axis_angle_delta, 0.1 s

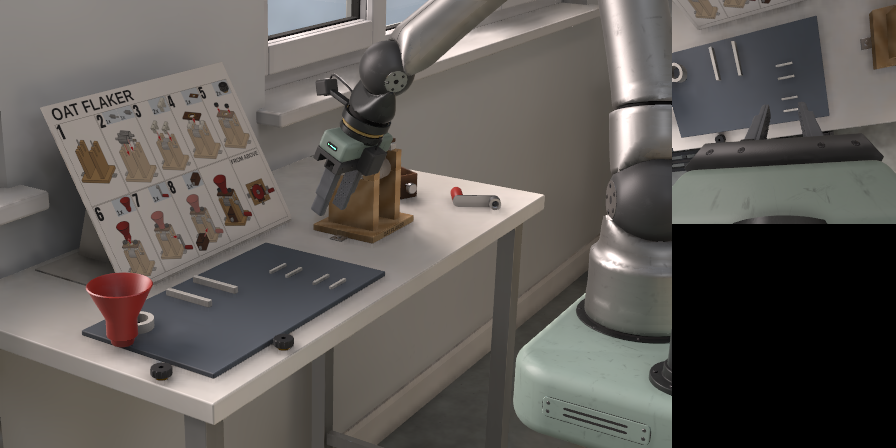R 496 44 137, 38 3 -92, -9 -99 -7, 40. Camera -352 1343 647, 51 -79 -33, -84 -55 1

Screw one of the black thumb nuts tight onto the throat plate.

position: -1.5 5.4 -1.6; rotation: 0.26 0.95 -0.16 6.1
